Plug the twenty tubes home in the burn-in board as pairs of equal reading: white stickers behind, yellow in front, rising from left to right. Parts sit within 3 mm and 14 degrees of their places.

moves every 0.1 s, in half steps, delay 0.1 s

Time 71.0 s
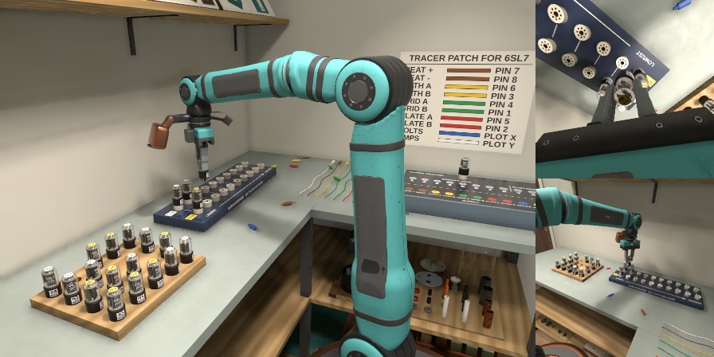C519 R449587533500600500546500411027

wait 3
R502498496
hold
R500496497
R500496497
hold
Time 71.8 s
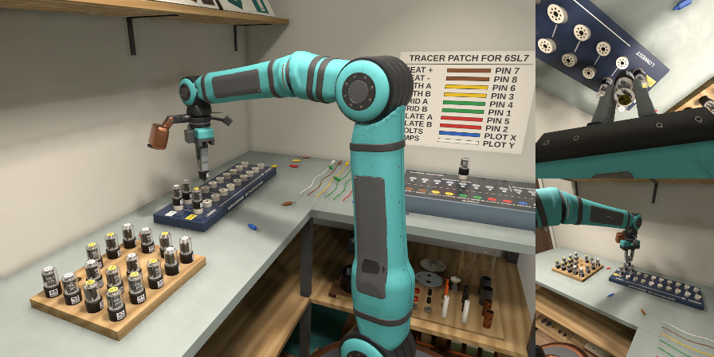C519 R449587533500600500546500411027

hold
R504528502
R505558506
R504574507
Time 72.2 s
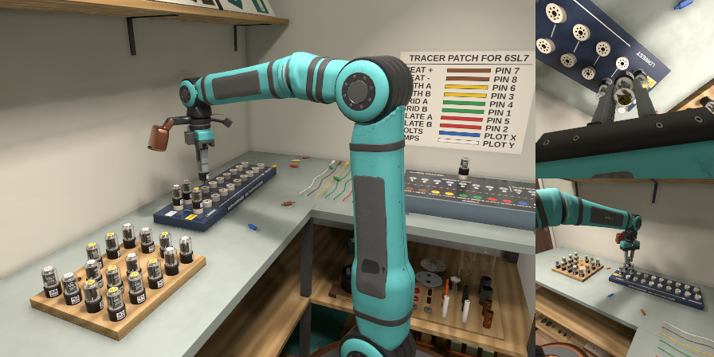C519 R449590533500600500546500411027

R501566504
R503548500
R503532500
R506518500
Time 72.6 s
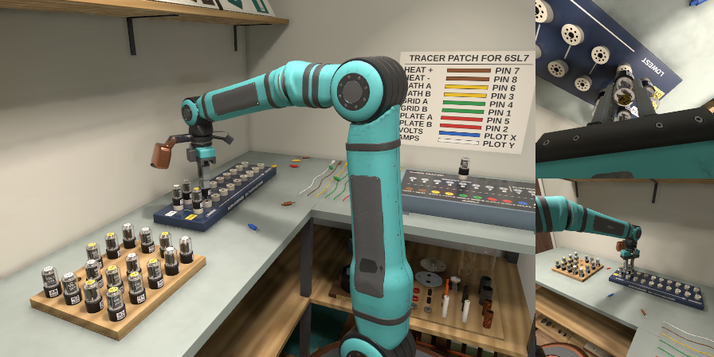C519 R449603534500600500546500411027

R507510505
R505504503
hold
hold
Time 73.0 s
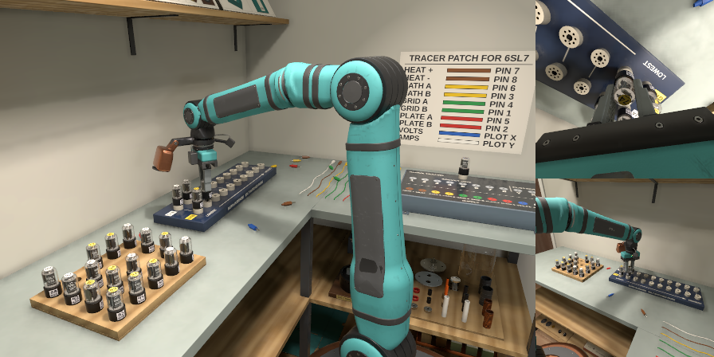C519 R450604535500600500546500411027

R503502497
R502502496
R500502494
R498502491
hold
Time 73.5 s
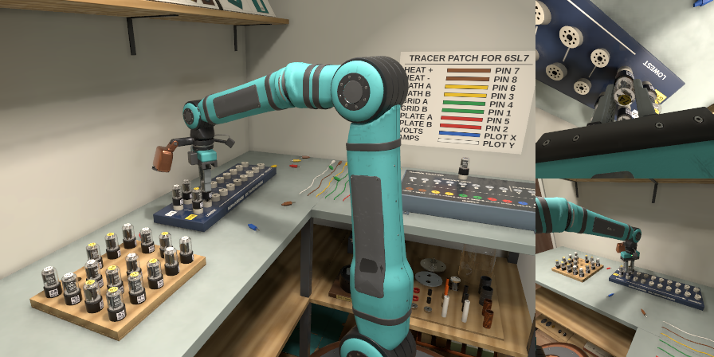C519 R450605534500600501546501411027

hold
R500496494
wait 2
R503508497
R503518500
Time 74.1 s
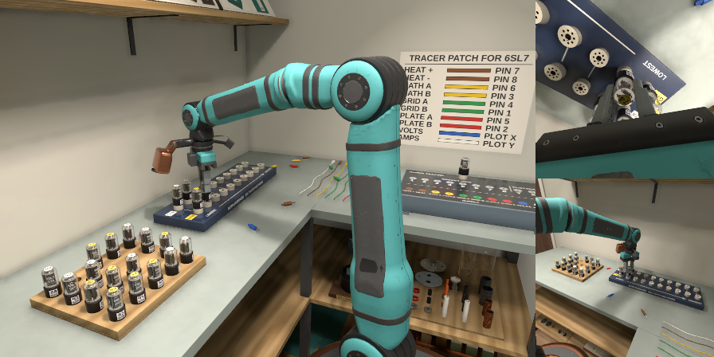C519 R449605534500600501546501411027

R503524500
R502520499
R500518497
R500516497
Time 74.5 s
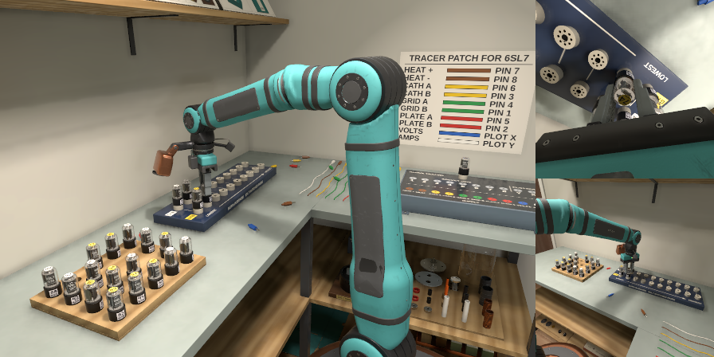C519 R450608534500600500546500411027

R500506497
R500496497
R500492497
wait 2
R500494497500500500511
R500496497500500500515
R502498499
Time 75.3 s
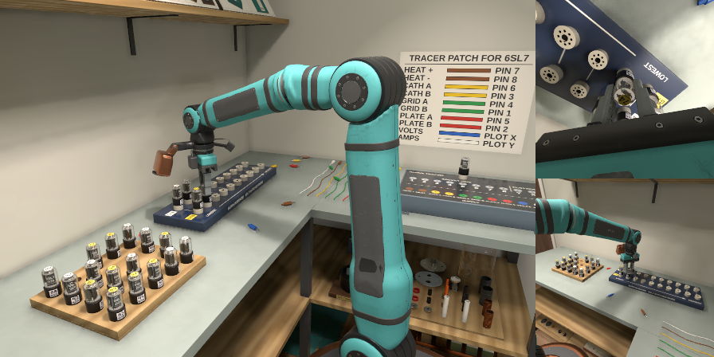C519 R450607534500600500546500411033

R502496499
R502476499
R503454497
R503432497
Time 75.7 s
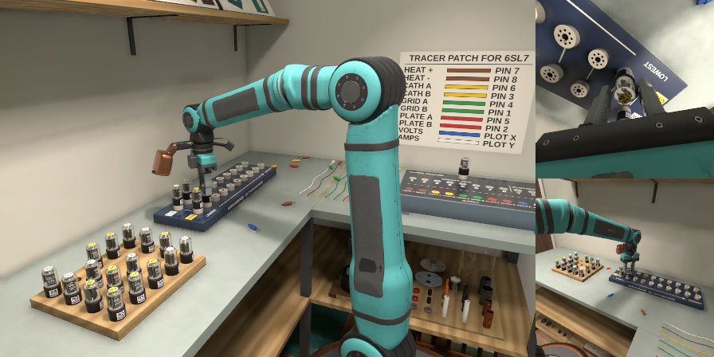C519 R449606534500600500546500411042

R501424492500498500500
R497444454500490500500
R496472413500482500500
R494492386500476500500
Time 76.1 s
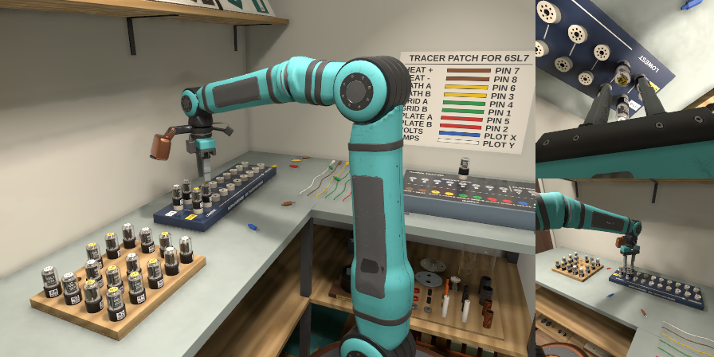C519 R449594532500600500548500412042

R494498381500476500500
R494500381500474500500
R493498379498474501500
R491498380498474501500
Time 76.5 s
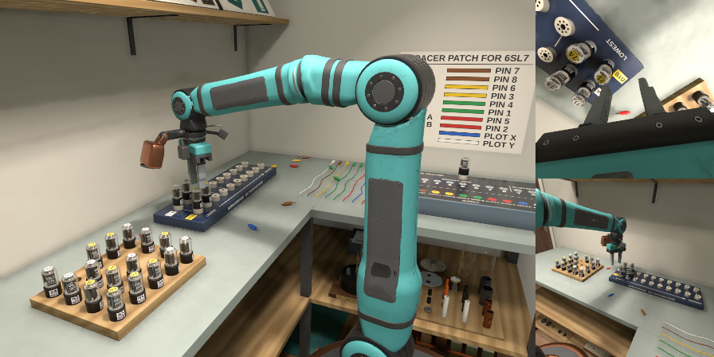C519 R448594510500600501562500421042

R491498380498476501500
R492498382498476501500
R494500381497476500500
R494506381497474500500
